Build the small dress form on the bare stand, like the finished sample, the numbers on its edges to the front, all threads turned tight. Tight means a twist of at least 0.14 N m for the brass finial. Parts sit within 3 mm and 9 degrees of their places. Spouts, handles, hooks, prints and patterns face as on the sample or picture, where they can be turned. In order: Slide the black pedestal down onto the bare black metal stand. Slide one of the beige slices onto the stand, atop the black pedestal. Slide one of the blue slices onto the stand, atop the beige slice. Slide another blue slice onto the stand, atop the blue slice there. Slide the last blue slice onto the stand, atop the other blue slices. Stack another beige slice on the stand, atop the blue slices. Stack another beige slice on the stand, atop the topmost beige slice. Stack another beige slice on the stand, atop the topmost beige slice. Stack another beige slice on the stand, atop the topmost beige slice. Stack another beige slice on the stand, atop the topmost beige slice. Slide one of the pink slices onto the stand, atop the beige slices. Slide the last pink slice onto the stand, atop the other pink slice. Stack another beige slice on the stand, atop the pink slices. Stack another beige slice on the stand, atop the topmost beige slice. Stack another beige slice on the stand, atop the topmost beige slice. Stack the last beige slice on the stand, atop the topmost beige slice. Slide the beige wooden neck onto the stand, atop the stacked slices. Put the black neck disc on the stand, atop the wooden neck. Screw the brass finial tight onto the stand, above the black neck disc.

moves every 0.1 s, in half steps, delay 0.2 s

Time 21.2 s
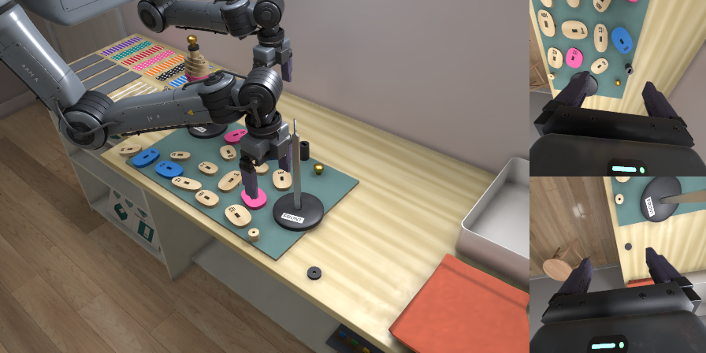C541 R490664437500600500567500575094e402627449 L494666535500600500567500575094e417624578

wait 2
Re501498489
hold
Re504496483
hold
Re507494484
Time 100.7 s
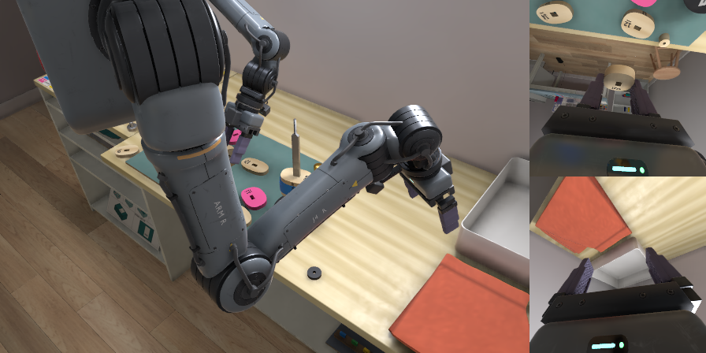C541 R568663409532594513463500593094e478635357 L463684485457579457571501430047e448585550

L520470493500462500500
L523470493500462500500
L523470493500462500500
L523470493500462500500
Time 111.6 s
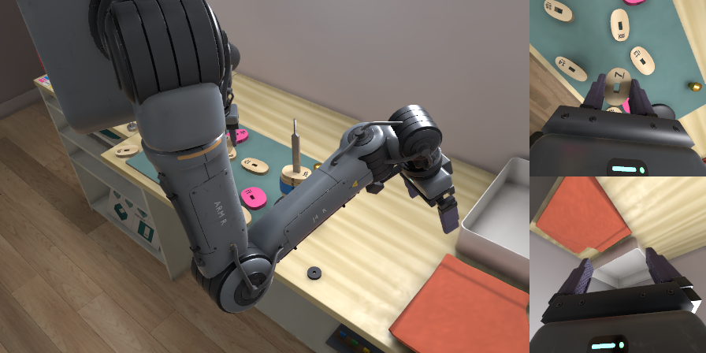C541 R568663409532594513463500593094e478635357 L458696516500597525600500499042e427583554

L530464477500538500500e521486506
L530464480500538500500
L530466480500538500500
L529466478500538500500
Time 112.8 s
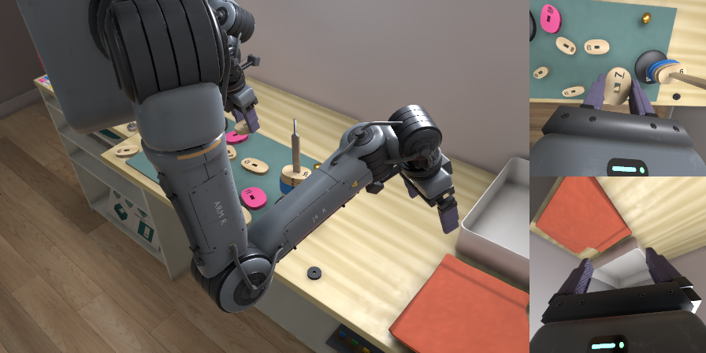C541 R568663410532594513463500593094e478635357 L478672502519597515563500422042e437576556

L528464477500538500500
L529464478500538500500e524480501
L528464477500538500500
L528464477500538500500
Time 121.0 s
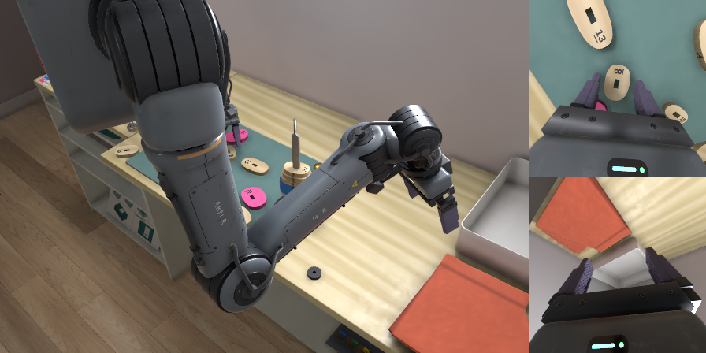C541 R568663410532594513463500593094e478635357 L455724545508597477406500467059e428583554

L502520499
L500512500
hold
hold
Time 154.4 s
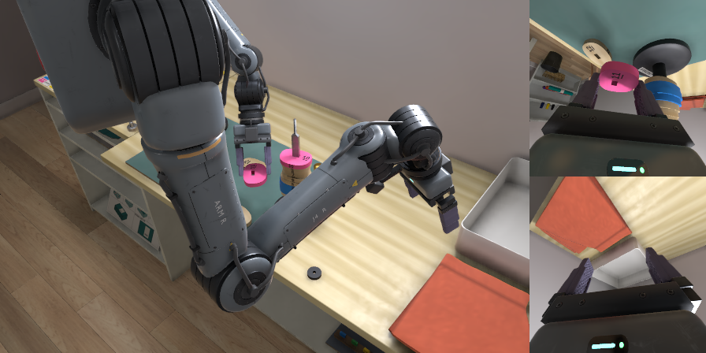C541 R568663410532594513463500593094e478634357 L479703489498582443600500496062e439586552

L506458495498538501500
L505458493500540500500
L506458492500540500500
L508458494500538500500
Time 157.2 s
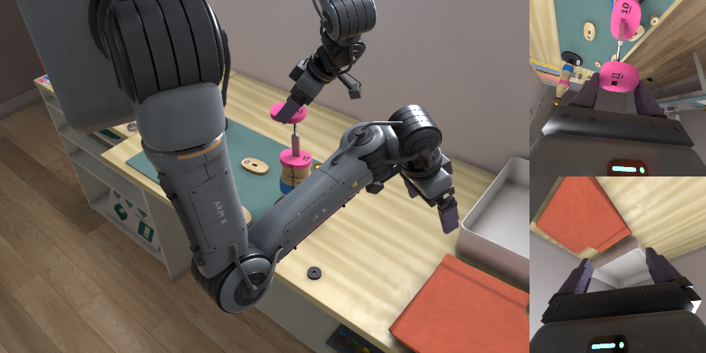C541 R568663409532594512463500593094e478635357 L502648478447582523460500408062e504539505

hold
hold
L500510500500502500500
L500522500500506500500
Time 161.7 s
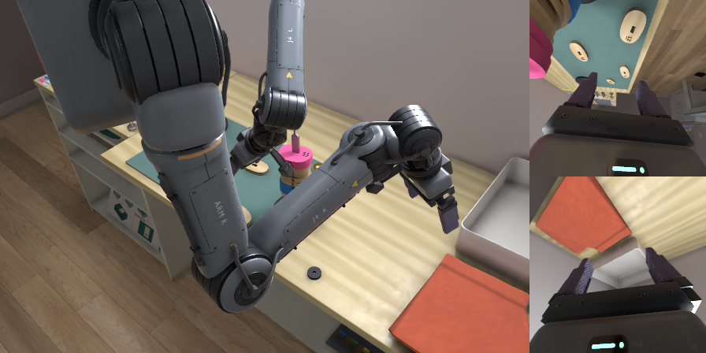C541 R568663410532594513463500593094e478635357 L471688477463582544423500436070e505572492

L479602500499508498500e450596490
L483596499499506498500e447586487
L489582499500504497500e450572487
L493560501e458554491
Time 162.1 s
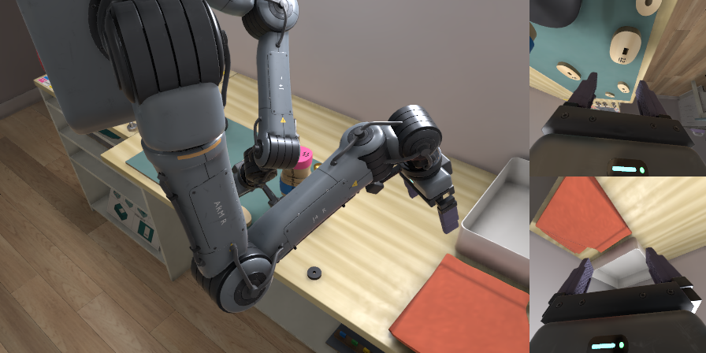C541 R568663410532594513463500593094e478635357 L466711477466582546419499441070e496595490

L497536500499502498500e473532496
Le490512501
L502502499
L500500500500500500500
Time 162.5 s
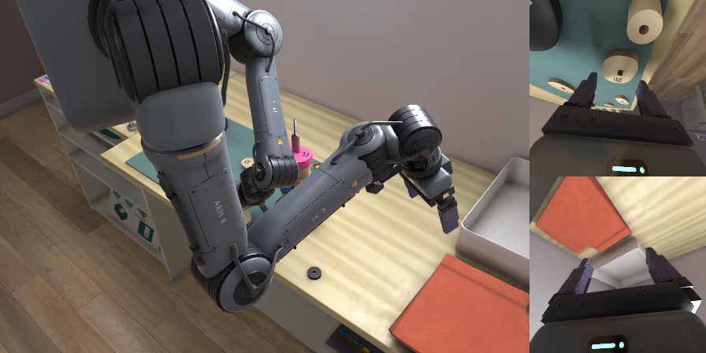C541 R568663410532594513463500593094e478634357 L465723477467582547418500443070e487607488

hold
L500500500
L500506500
L500516500500502500500e488514495
L500522500e484520493
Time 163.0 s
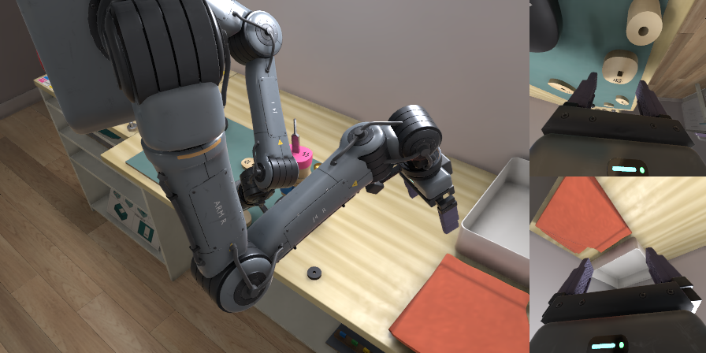C541 R568663410532594513463500593094e478635357 L465723477467582547418500443070e486607488

L500522500e484518493
L502516499e488514495
hold
hold
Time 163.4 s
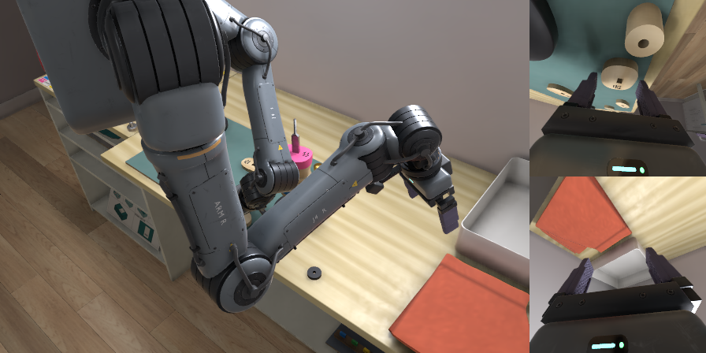C541 R568663410532594513463500593094e478635357 L465727477468582547417500444070e483611486

L501500502500500500460
L500500500500500500460
L500500500500500500460
hold
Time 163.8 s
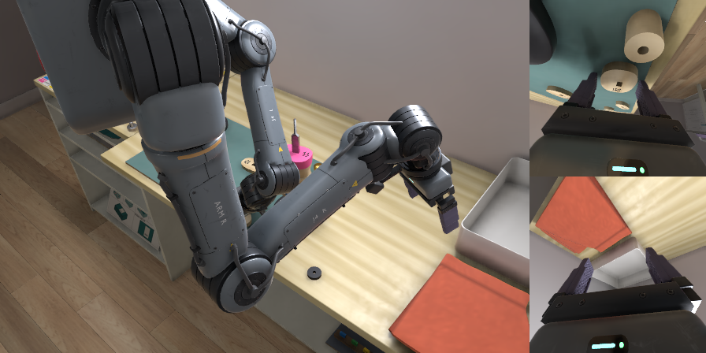C541 R568663410532594513463500593094e478635357 L465728477468582547417500444070e483612486

L500500500500500500460
L500500500500500500490
L500498500500500500490
L500480500500500500490
L500456500
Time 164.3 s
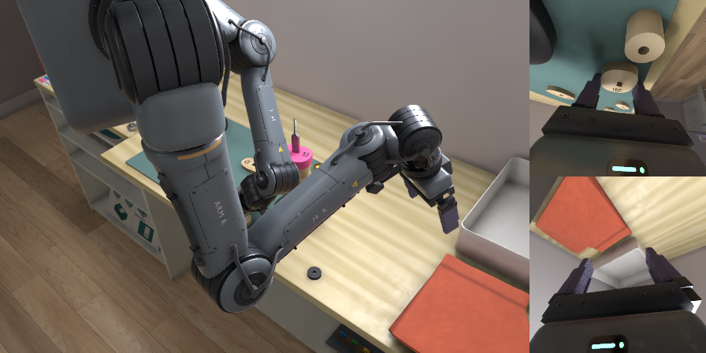C541 R568663410532594513463500593094e478635357 L465728477468582547417500444056e483612486

L504426502500494500500
L507404502500488500500
L510394502500486500500e545428544
L510390502501482502500e559406526
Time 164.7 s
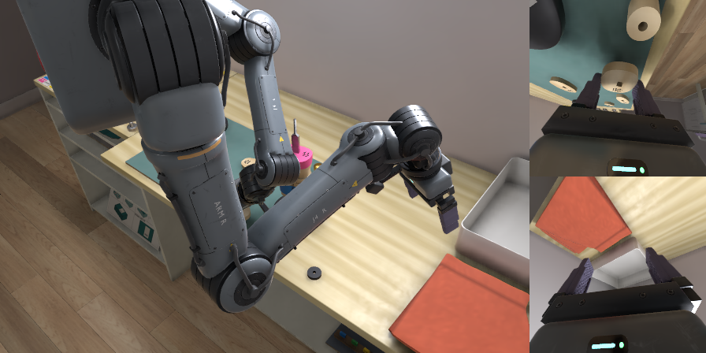C541 R568663409532594513463500593094e478635357 L465718477467582547418500442056e486607492

L511390501501480502500e560394518
L510390502501480502500e550390516
L507390502500482503500e538390517
L508390501500480503500e528390521
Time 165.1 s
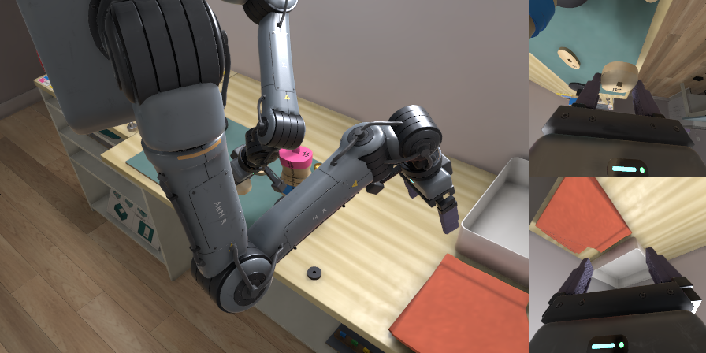C541 R568663409532594513463500593094e478635357 L467695477462583542426501433056e497587500

L511390501501478502500e520386520
L511392501501474502500e504396533
L509408498500468503500e489422549
L507428499500464503500
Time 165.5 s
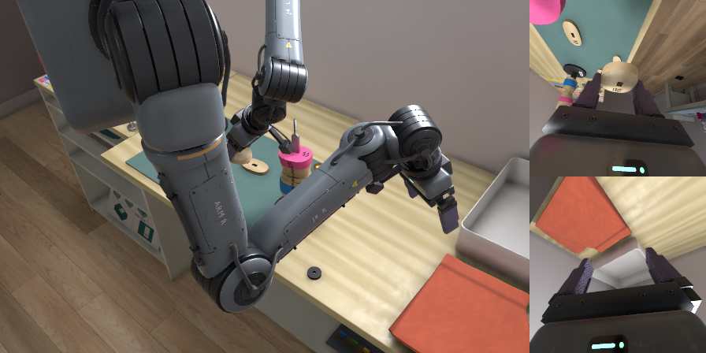C541 R568663410532594513463500593094e478635357 L469670477456582536437501422056e504563505

L507444496498462501500
L507456496500460500500
L507466496500460500500
L506472495500462500500
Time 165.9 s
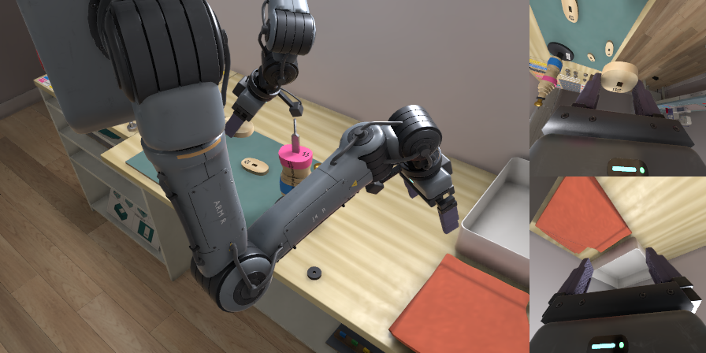C541 R568663410532594513463500593094e478634357 L471653477448582523459500409056e500549516

L505476496501462502500
L505480496500462503500
L507484496500462500500
L507486496500462500500
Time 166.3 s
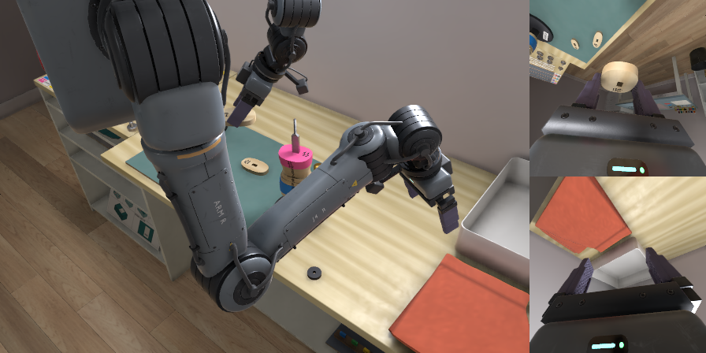C541 R568663410532594513463500593094e478634357 L473647476443582507488500401056e493546527

L506488495500462500500
L506490495500462500500
L507492496500462500500
L507492496500462500500
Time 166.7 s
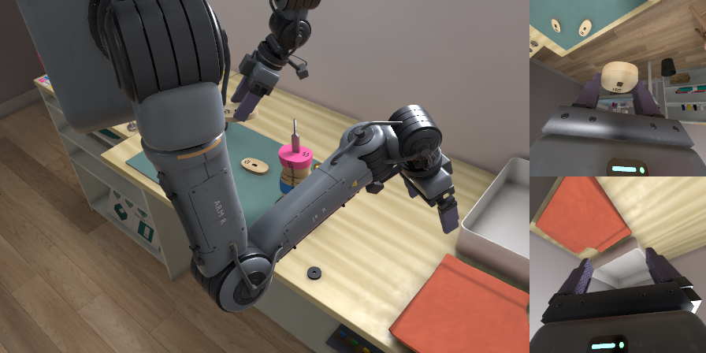C541 R568663410532594513463500593094e478634357 L474643475443582491517500401056e484546537

L507494496500462500500
L507494496499462498500
L507496496499462498500
L510496497500460500500
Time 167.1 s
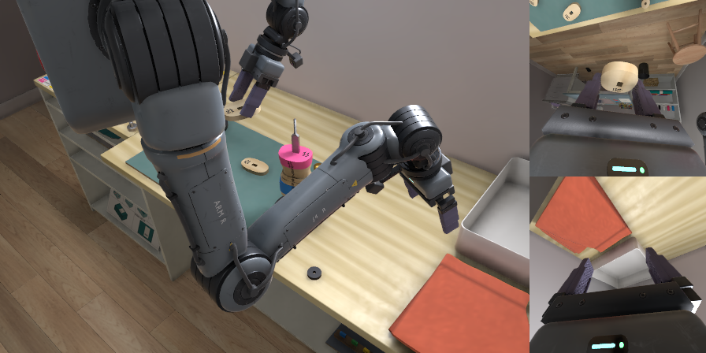C541 R568663410532594513463500593094e478634357 L476642474448582475545501411056e474547545

L510498497500462500500
L509498498500462500500
L509500498500462500500
L510500497500462500500
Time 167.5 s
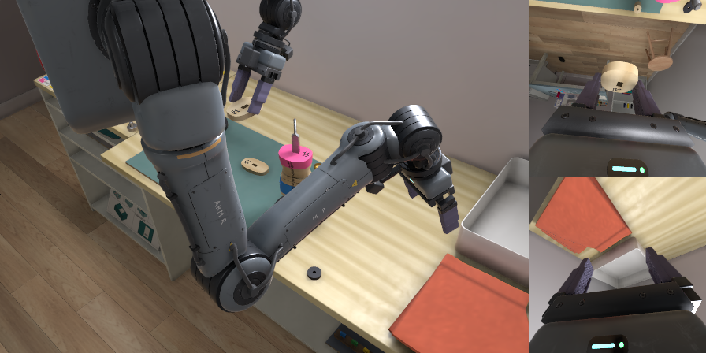C541 R568663410532594513463500593094e478634357 L478641474459582461569500427056e463550552

L509500498500462500500
L509500498500462500500
L509502498499462498500
L510504499499462498500
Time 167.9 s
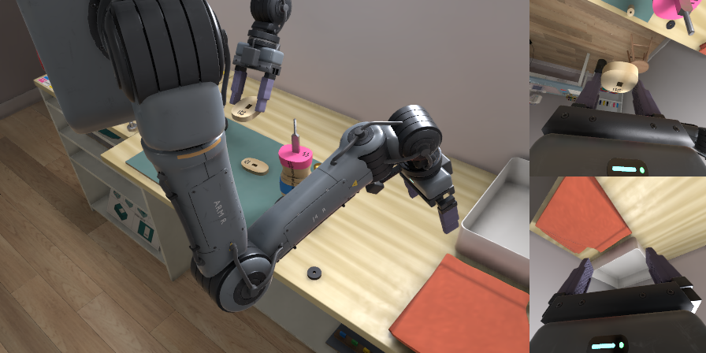C541 R568663409532594513463500593094e478634357 L480641473471582451587500451056e452552556

L510502499500462500500
L510502499500462500500
L511504501500462500500
L511504501500462500500e463502505
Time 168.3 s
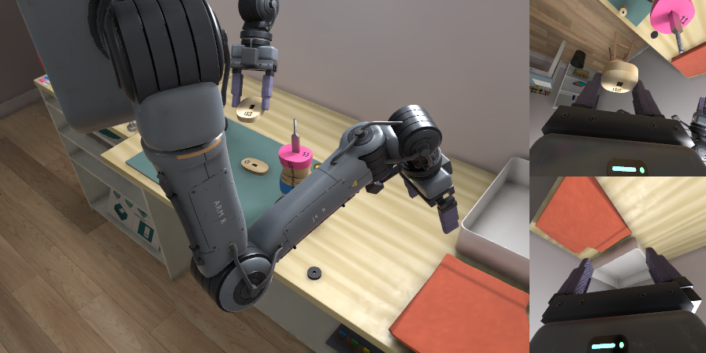C541 R568663410532594513463500593094e478634357 L482641473487582444598500478056e441555559

L510504499500462500500
L510504502500462500500
L510506502499462498500
L511506504499462498500
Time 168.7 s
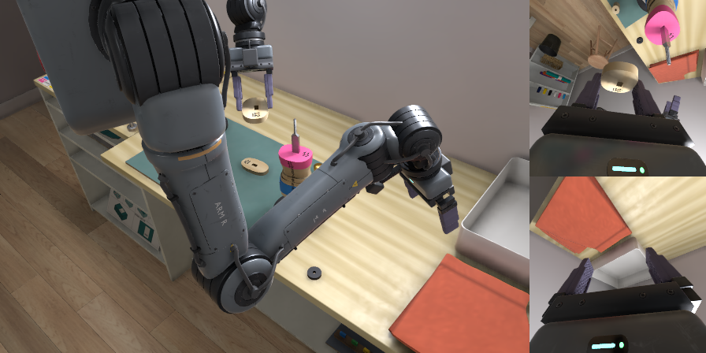C541 R568663410532594513463500593094e479635357 L484642473504582443600500507056e432556561

L510506502500462500500
L513506502500462500500
L513506502500464500500
L512506505500464500500
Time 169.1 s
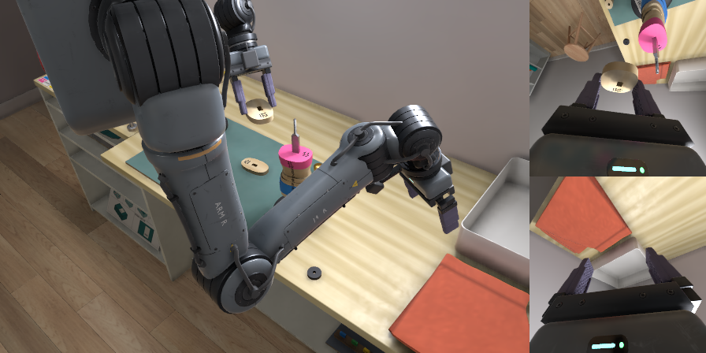C541 R568663410532594513463500593094e479635357 L487644474521582447593500536056e424558561

L514506504500464500500
L517506504500466500500
L519506504500468500500
L522506505500468500500e516504500
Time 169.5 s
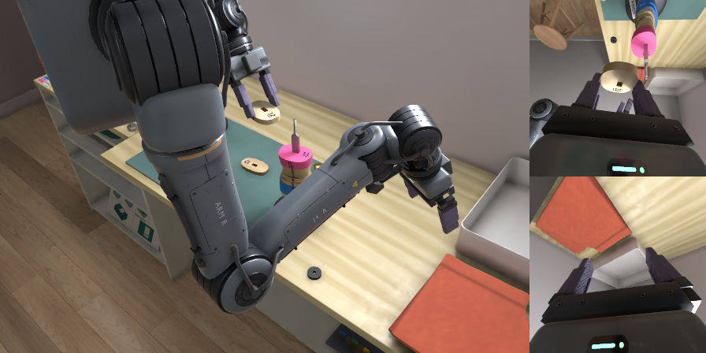C541 R568663410532594513463500593094e479635357 L489645474534582454580500560056e421560560

L525508505500468500500
L531508505500470500500
L541508505500472500500
L549508506502474499500
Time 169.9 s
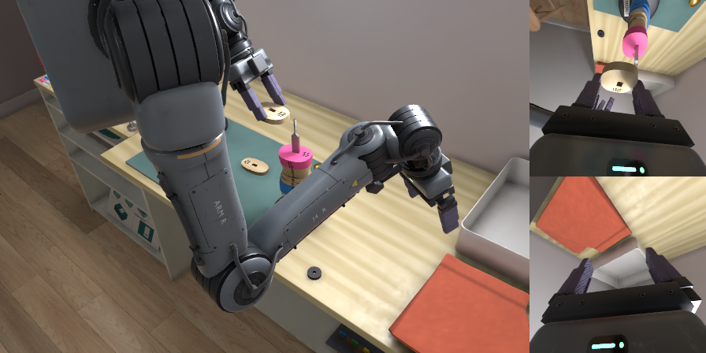C541 R568663410532594513463500593094e478634357 L494646476544582464562500578056e424561560

L546508505502478499500
L536508506500482500500
L521504503500490500500
hold
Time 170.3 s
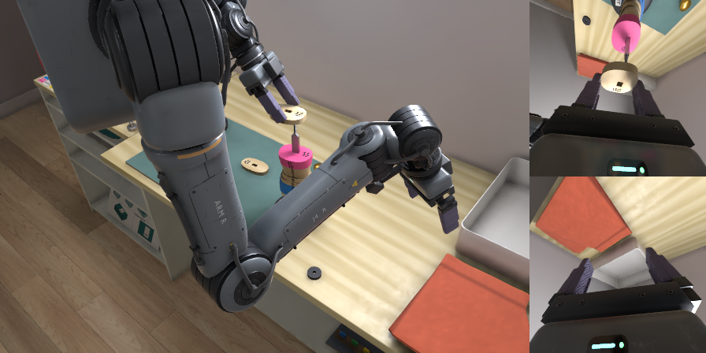C541 R568663409532594513463500593094e478634357 L504648477551582474546500589056e433564559

hold
hold
L500510500
L498522501
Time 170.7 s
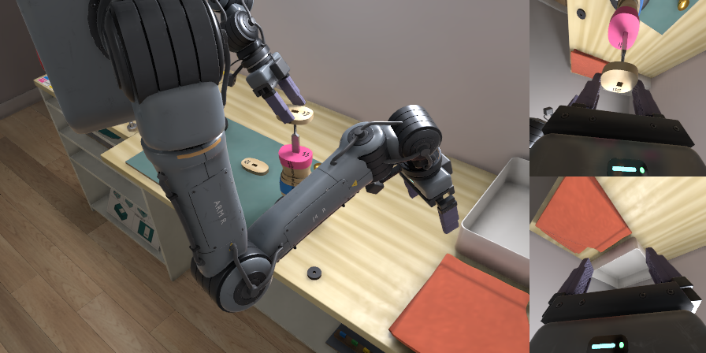C541 R568663410532594513463500593094e478634357 L507649477552582476542500591056e436565559

L498528501e503510497
L500534500e507512496
L503546500
L500554500
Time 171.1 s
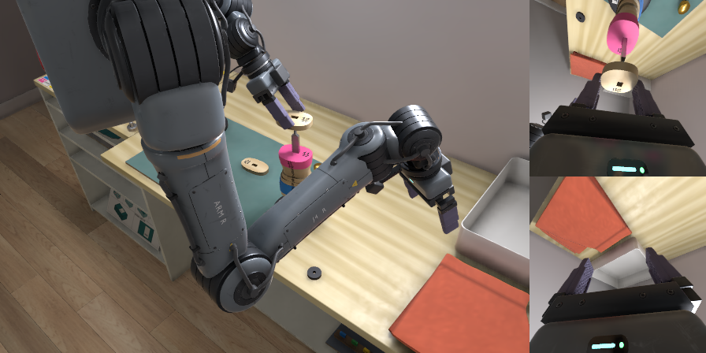C541 R568663410532594513463500593094e478635357 L507654477552582476542500591056e436567559

L497548500
L499540498
L500546500
L500554500
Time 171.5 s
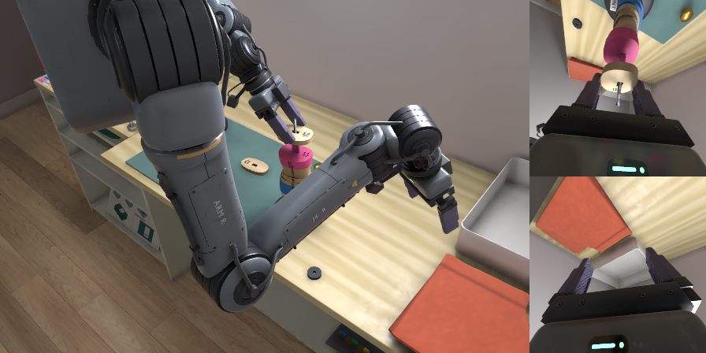C541 R568663410532594513463500593094e478634357 L507664477552582476542500591056e438572557

L500544500e514520491
L500526500
L500512500
hold
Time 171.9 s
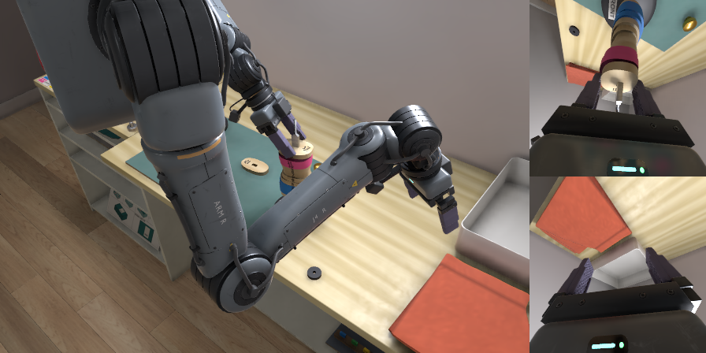C541 R568663409532594513463500593094e478634357 L507674477552582476542500591056e440577555

hold
L500502500500500500510
L500502500500500500508
hold
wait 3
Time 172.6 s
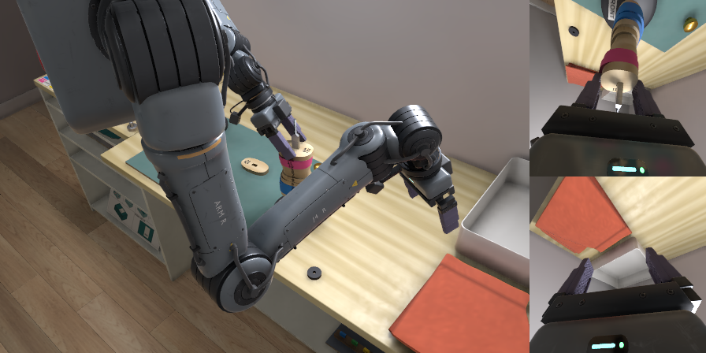C541 R568663410532594513463500593094e478635357 L507675477552582476542500591056e441578555

L493494504
L479488510
L463484521501500502500
L446480530501500504500
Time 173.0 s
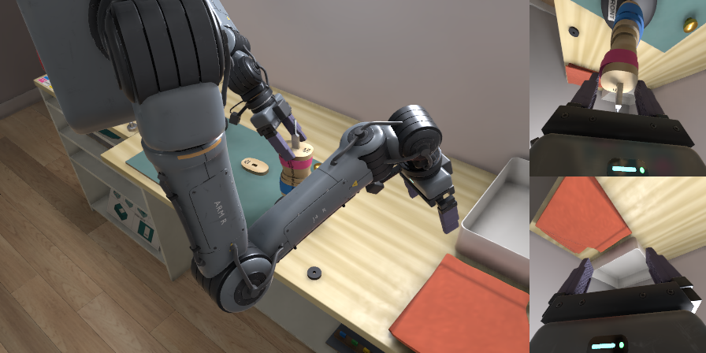C541 R568663409532594513463500593094e478635357 L506675477552582476542500591064e440578555

L443492538503502510500
L455520546508504519500
L470542549513506525500
L477552551515506530500e543494498
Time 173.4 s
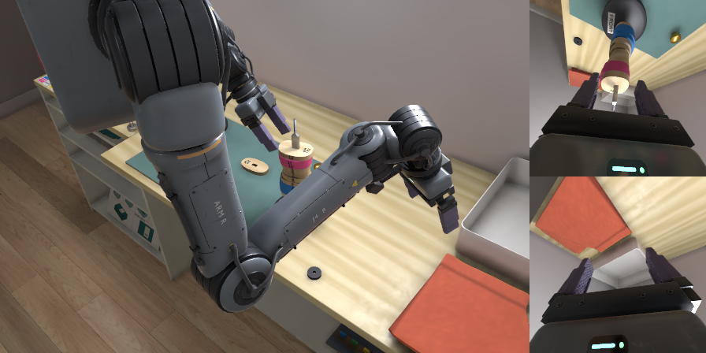C541 R568663410532594513463500593094e478635357 L496672484549584477543500590064e429573558

L476556552517506533500
L477556553520508533500
L477556553520508533500
L480556554519506531500
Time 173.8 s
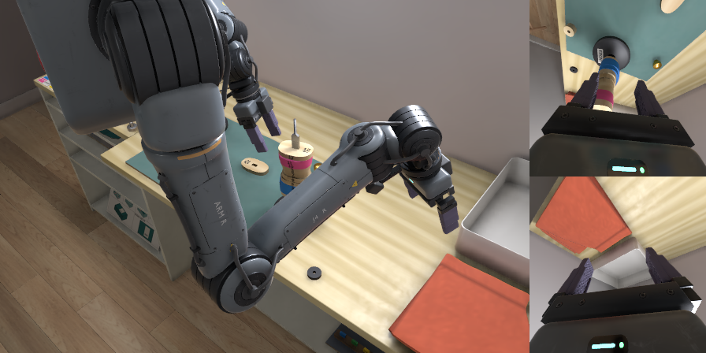C541 R568663410532594513463500593094e478635357 L489682495529595485547500588064e435571558

L480554554519506531500
L477554553519506531500e566520473
L477554553519508531500
L477552553521508532500
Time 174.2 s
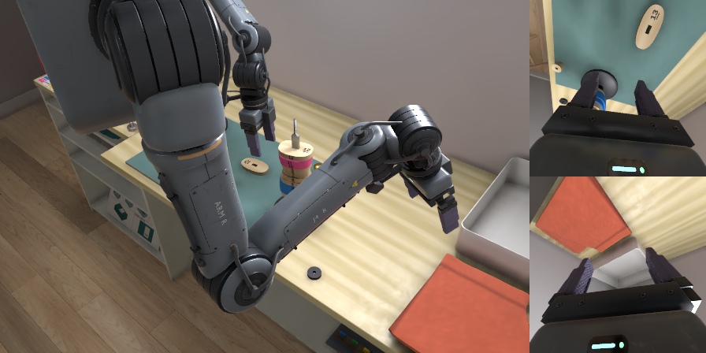C541 R568663410532594513463500593094e478635357 L484695506505600497552500586064e448575554

L477552553521506532500
L477552553520506530500
L479556552520508527497
L482562544518506524500
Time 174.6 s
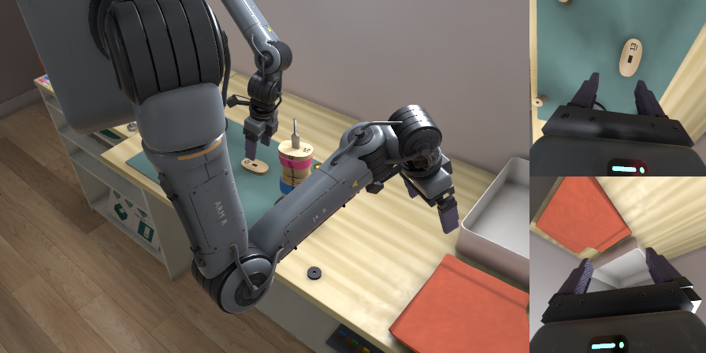C541 R568663410532594513463500593094e479635357 L480705517484598511556500583064e461582546

L487558532514504517500e516564445
L494546518508504509500e499552462
L495530510
L501514502
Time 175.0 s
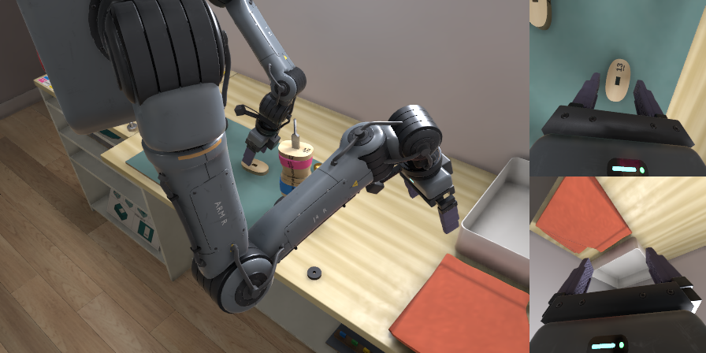C541 R568663409532594512463500593094e478635357 L476718527466591524559501581061e469594534

L503502500502500499500
hold
hold
L498512501
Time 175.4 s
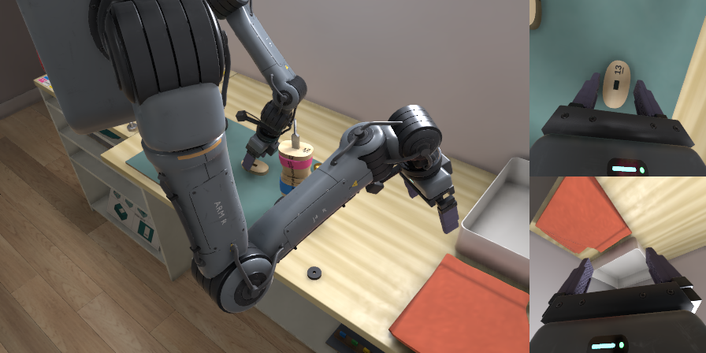C541 R568663410532594513463500593094e478635357 L475723529464589527560500580061e469598531

L498522501
L499524498
L500518500
L502510499
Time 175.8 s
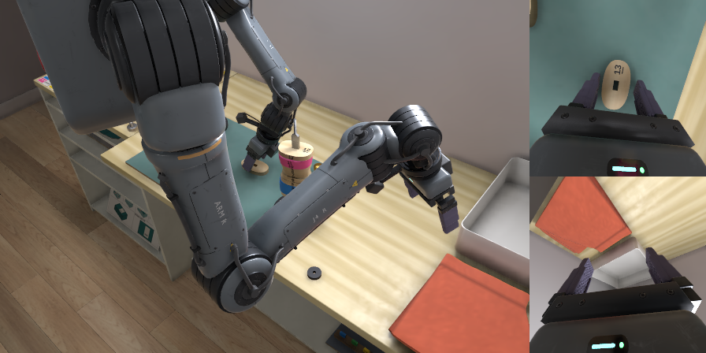C541 R568663410532594513463500593094e478635357 L475726529464589527560500580061e469599529

L500504500
hold
L500500500500500500460
L500500500500500500460
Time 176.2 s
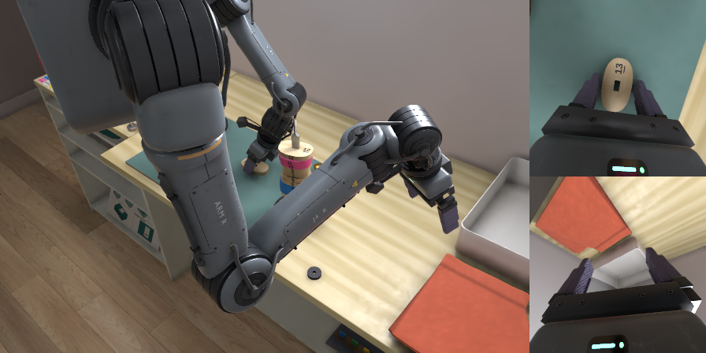C541 R568663410532594513463500593094e478635357 L475728529464589527560500580061e469601527

L500500500500500500460
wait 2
L500500500500500500460
L500496500500500500490
L500476500500500500490
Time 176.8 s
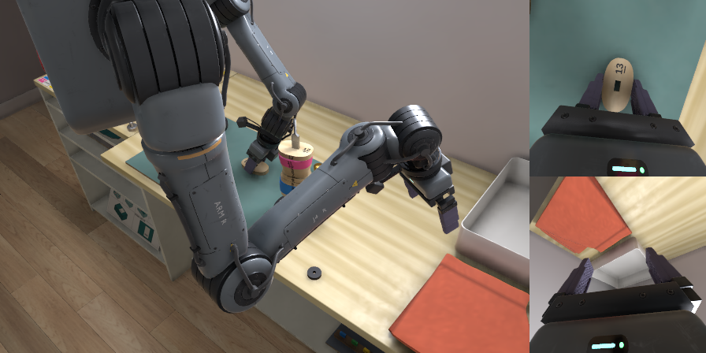C541 R568663410532594513463500593094e478635357 L475728529464589527560500580049e469601527

L502454499500504500490
L506442498500516500500
L508442491501528502500
L510450487501536502500
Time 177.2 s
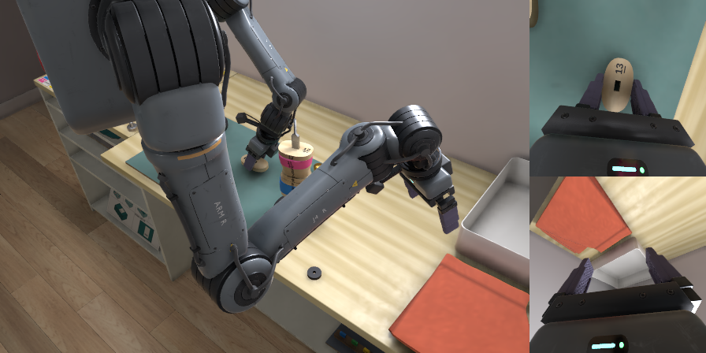C541 R568663410532594513463500593094e478635357 L475723529465589528561500579049e468598531

L511460485498538501500
L512464487498538501500
L511466488500538500500e501484510
L512466487500538500500e499486508
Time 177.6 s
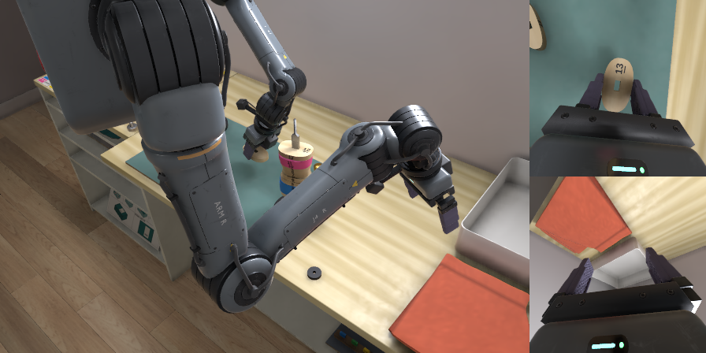C541 R568663409532594513463500593094e478635357 L477712526472589536579500562049e470591536

L512464487500538500500
L514464486500538500500
L513466484500538500500
L513466484500538500500
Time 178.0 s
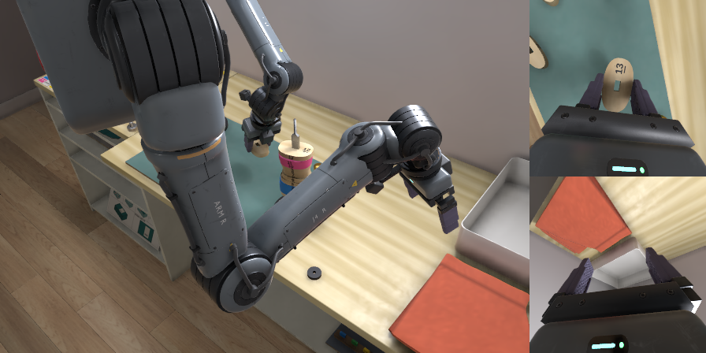C541 R568663410532594513463500593094e478635357 L480704523484589542593500536049e470586538

L514464486502538499500
L511464485500538500500
L513464484500538500500
L513466484500538500500
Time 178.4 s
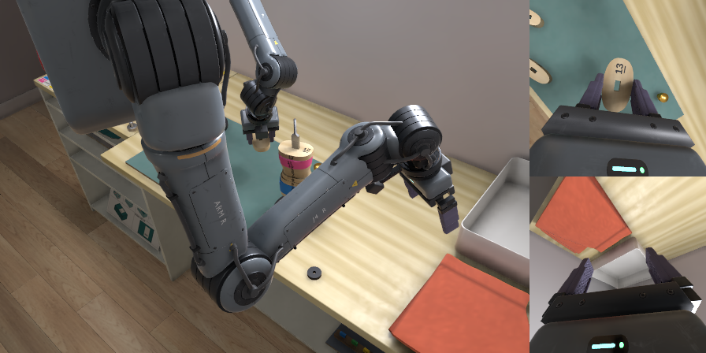C541 R568663410532594513463500593094e478635357 L483696520497589545600500508049e472582539

L513466484501538502500e492486512
L513464484500538500500e488484513
L511466483500538500500e481486518
L511466483500538500500e474490522
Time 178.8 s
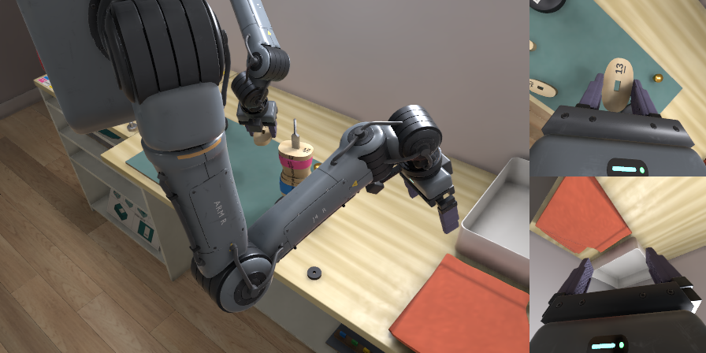C541 R568663410532594513463500593094e478634357 L485689517508589544598500482049e472577542

L513464481500538500500e467490526
L514464483500538500500e464486525
L513466481500538500500e459486529
L513464481499538498500e452480530
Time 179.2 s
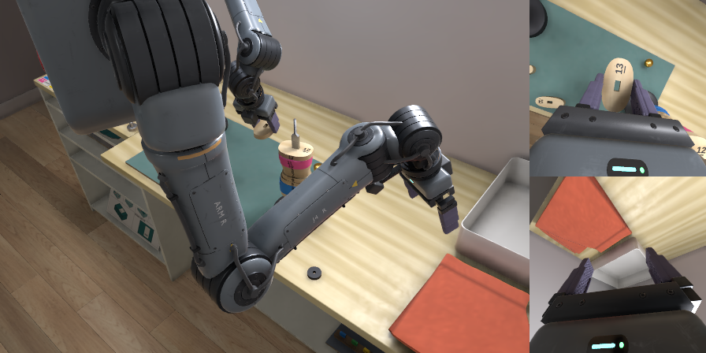C541 R568663409532594513463500593094e478635357 L488681512522589539587500451049e466574546

L510464481499538498500e448476528
L512464480500538500500e449478530
L513464478500540500500e444478526
L512464480500540500500e441478523
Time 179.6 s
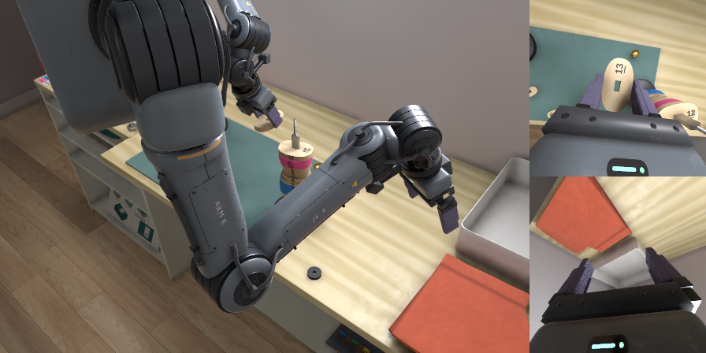C541 R568663410532594513463500593094e478635357 L491673508532589531569500428049e457570552

L509464479500538500500e440482522
L510464478499538498500e439484518
L512464480499540498500
L512464480500540500500
